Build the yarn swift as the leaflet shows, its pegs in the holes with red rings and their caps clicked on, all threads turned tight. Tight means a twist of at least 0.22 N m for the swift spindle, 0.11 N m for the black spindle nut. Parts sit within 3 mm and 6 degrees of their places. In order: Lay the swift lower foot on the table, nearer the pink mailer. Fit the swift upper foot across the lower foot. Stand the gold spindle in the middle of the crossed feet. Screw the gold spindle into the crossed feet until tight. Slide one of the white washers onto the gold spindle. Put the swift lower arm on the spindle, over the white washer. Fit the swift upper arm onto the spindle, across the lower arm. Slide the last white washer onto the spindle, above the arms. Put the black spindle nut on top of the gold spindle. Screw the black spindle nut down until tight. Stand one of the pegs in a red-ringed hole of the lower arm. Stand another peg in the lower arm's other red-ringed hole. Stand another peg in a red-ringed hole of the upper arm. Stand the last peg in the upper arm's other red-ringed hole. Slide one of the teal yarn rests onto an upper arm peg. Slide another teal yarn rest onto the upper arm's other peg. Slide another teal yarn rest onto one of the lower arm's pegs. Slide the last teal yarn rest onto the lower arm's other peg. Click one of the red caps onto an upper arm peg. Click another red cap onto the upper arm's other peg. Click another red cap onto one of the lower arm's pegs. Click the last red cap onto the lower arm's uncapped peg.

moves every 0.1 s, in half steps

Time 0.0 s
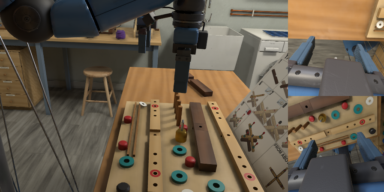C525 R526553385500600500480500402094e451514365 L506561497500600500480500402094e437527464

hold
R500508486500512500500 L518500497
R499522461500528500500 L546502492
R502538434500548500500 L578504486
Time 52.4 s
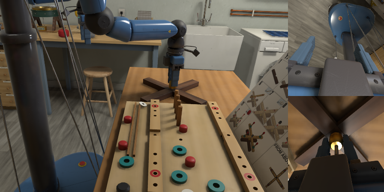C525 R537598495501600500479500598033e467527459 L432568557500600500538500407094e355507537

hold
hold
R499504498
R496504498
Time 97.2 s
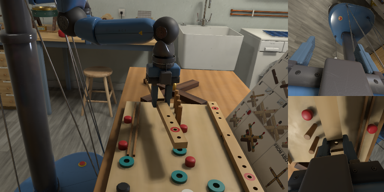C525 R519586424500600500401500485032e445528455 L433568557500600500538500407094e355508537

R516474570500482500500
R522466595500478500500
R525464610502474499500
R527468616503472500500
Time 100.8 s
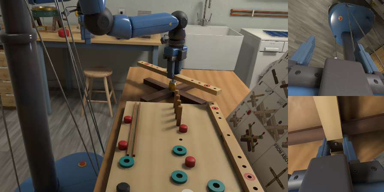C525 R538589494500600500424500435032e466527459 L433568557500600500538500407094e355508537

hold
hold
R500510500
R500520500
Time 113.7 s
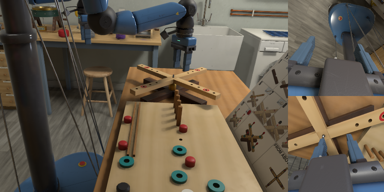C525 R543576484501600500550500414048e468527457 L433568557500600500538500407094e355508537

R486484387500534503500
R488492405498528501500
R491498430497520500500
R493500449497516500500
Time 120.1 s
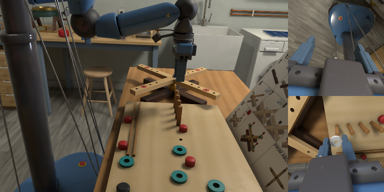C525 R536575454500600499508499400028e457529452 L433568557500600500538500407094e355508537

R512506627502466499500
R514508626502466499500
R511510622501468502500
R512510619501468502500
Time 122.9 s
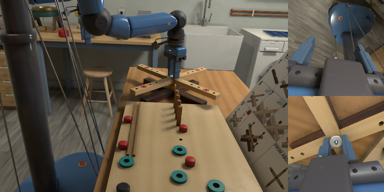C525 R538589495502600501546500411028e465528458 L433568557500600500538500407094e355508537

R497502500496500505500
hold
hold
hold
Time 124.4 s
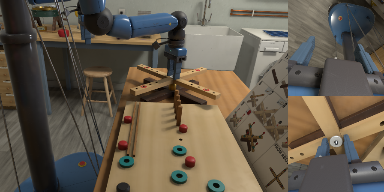C525 R537589495500600500546500411043e466528459 L433568557500600500538500407094e355508537

hold
hold
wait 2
R495476486500504500500
R488454467500510500500
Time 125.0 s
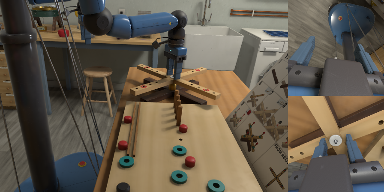C525 R537587493500600500545500411045e465528458 L433568557500600500538500407094e355508537

R477458430500522500500
R468472397500532500500
R463486379500536500500
R459498374500538500500
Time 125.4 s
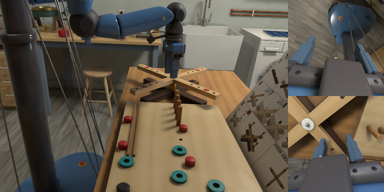C525 R531580473501600500525500403045e454529452 L433568557500600500538500407094e355508537

R459506374498538501500
R462508375498538501500
R463510376498540501500
R462510375497540500506
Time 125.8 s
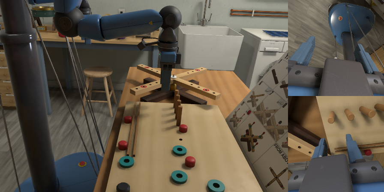C525 R523582445500600501495501400045e443528453 L433568557500600500538500407094e355508537

R461510373497538500500
R461510373498538501500
R461510373498538501500
R461510373497538500500
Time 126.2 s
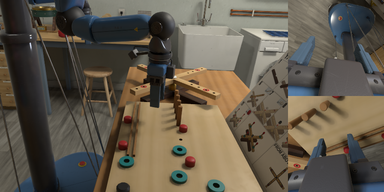C525 R514584418500600501466501406051e445528456 L433568557500600500538500407094e355508537

R461510373497540500500
R461508373498540501500
R461508373498538501500
R461510373498538501500
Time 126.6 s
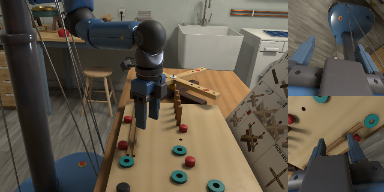C525 R506586390501600501440501420051e454529450 L433568557500600500538500407094e355508537

R461510373498538501500
R461508370497538502500
R461508373497538502500
R463506384498536501500
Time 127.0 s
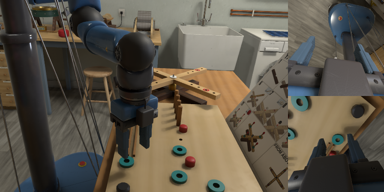C525 R498588362500600500419500441051e462526434 L433568557500600500538500407094e355508537

R471504408500528500500
R481502435498520501500
R489502468498510501500
hold
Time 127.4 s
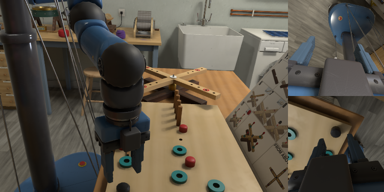C525 R493589347500600500411500454051e464523422 L433568557500600500538500407094e355508537

R500498500
hold
hold
hold
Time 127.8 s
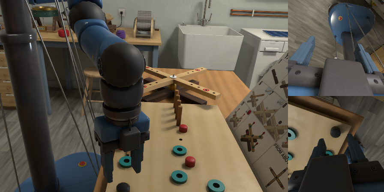C525 R493589348500600500411500454051e464523422 L433568558500600500538500407094e355508537

R502532499
R503560498
R502558499
R502542499
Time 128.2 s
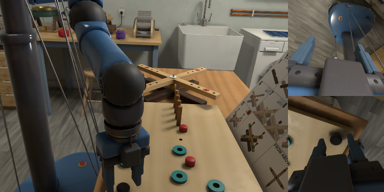C525 R493599347500600500411500454051e465522419 L433568557500600500538500407094e355508537

R500522500
hold
hold
R501498502500502500460
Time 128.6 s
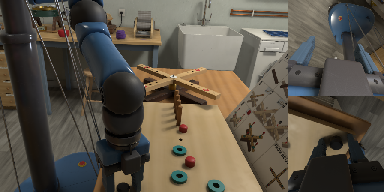C525 R493602347500600500411500454051e466522419 L433568557500600500538500407094e355508537

R500500500500502500460
R500500500500500500460
hold
R500500500500500500461
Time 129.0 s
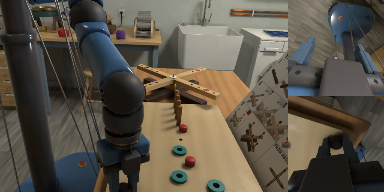C525 R494602347500600500411500455029e466522419 L433568557500600500538500407094e355508537

hold
hold
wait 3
R507478520500482500500
R514458544500462500500
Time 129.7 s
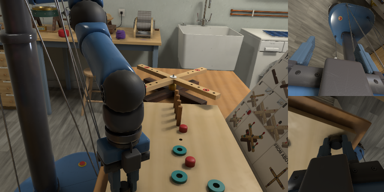C525 R494601348500600500412500453029e465522421 L433568557500600500538500407094e355508537

R522454575500436500500
R528458601500414500500
R532462613500404500500
R534466616501400502500
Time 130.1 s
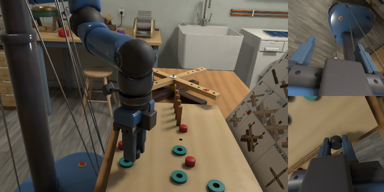C525 R500590369500600499457499410029e460527439 L433568557500600500538500407094e355508537

R536470615503400500500
R534472613503400500500
R534472613502400499500
R533472614502400499500
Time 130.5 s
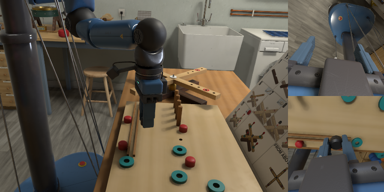C525 R507584394500600499531499405029e452529452 L433568557500600500538500407094e355508537

R533474614500400500500
R534476616501400502500
R534480613503400500500
R534482613503400500500
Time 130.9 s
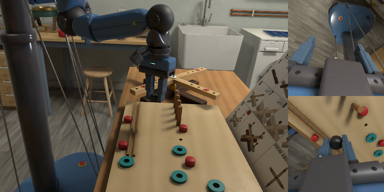C525 R513579416500600499583500445029e444528456 L433568558500600500538500407094e355508537

R534484613502400499500
R533486614502400499500
R533488614503402500500
R534488613501402502500
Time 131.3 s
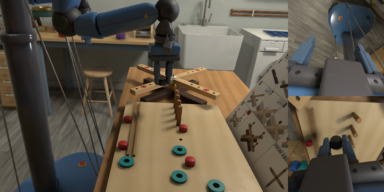C525 R521575444500600499596500526029e443528453 L433568557500600500538500407094e355508537

R536492615500400500500
R536494615502400499500
R536496615503400500500
R534496613501400502500
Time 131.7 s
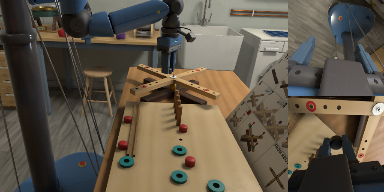C525 R528574469500600499551501586029e452529452 L433568557500600500538500407094e355508537

R533502612501402502500
R533508607503408500500
R524518581502430499500
R515524551502456499500
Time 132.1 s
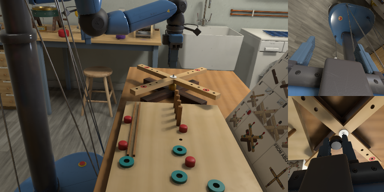C525 R535576491500600499488501599029e463528457 L433568558500600500538500407094e355508537

R506516525502478499500
hold
hold
hold
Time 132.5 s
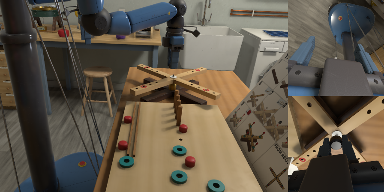C525 R535578494501600500479500598029e464528458 L433568557500600500538500407094e355508537

R501500502
hold
R506508501
R511524502
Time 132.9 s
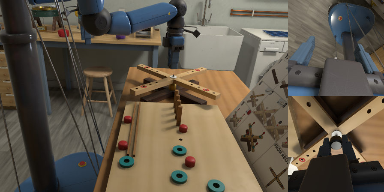C525 R536579494501600500479500598029e465528458 L433568557500600500538500407094e355508537

R514534502
R508532501
R503526500
R500518500
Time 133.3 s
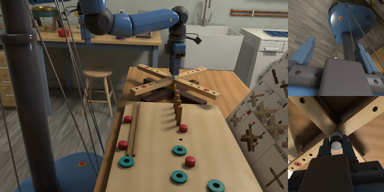C525 R538585494500600500479500598029e466527459 L433568557500600500538500407094e355508537

R500510500
hold
hold
R499512498500500503500
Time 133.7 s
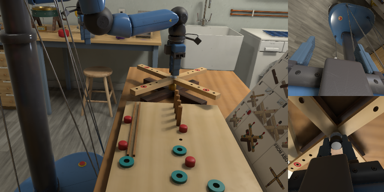C525 R538585494501600500479500598029e466527459 L432568557500600500538500407094e355507537

hold
hold
R500504500
R497496500
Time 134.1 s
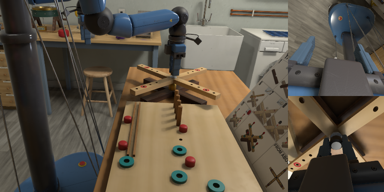C525 R538585494500600500479500598029e466527459 L432568557500600500538500407094e355508537

hold
hold
R497506500
R497512500
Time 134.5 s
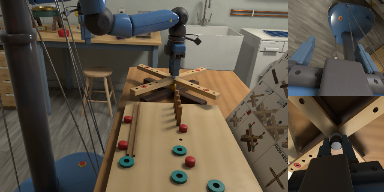C525 R537586494500600500479500598029e466528459 L433568557500600500538500407094e355508537

hold
hold
hold
R500502500500550500500
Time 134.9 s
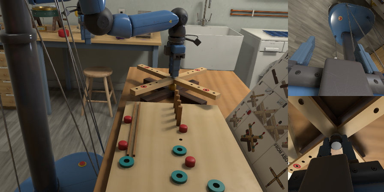C525 R537586494500600500484500599029e466527459 L433568557500600500538500407094e355508537

R500502500500598500500
R500502500500614500500
R500504500500616500500
R500504500500616500500
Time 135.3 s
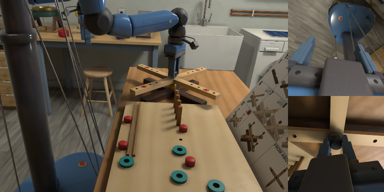C525 R537586495500600500565500576029e466527459 L432568557500600500538500407094e355508537

R500504500500618500500
R500504500500618500500
R499504498500616500500
R499504498500616500500
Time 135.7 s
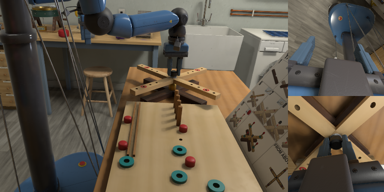C525 R537586495500600500600500497029e466527459 L433568557500600500538500407094e355508537

R499504498500616500500
R499504498500618500500
R499504498500618500500
R499504498500618500500
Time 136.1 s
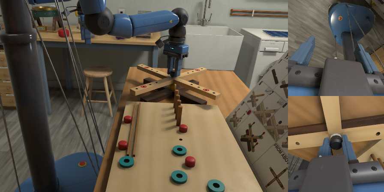C525 R538587495500600500561500420029e466527459 L433568557500600500538500407094e355508537

R499504498500616500500
R499504498500616500500
R499504498500618500500
R499504498500618500500
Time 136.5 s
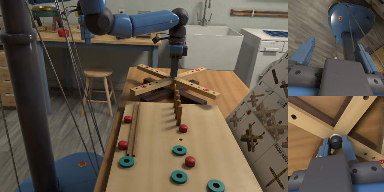C525 R538587494500600500487500401029e466527459 L433568557500600500538500407094e355508537

R499504498500616500500
R499504498500616500500
R499504498500618500500
R500504500500618500500
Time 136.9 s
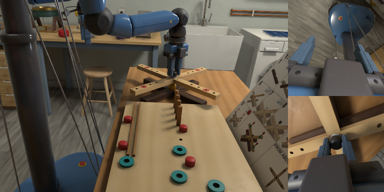C525 R538587494500600500415500448029e466527459 L432568557500600500538500407094e355508537

R500504500500616500500
R500504500500616500500
R500504500500618500500
R500504500500618500500
